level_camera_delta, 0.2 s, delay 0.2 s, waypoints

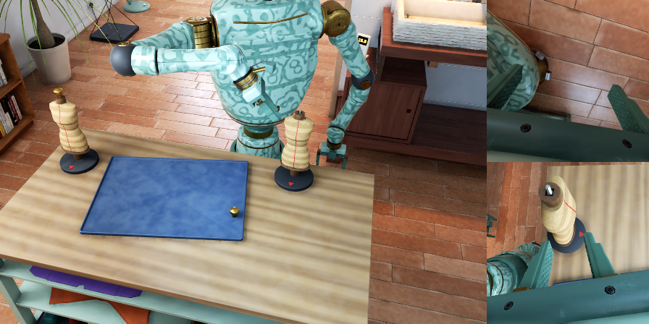R 89 753 1107, 60 80 -7, -2 -6 -100, 40. L 411 1400 1615, 0 100 0, 98 0 -21, 110. Base. Camera 1862, 0 65 76, 100 0 0

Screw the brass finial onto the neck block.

R459552448497450529500 L500500500 B500500500
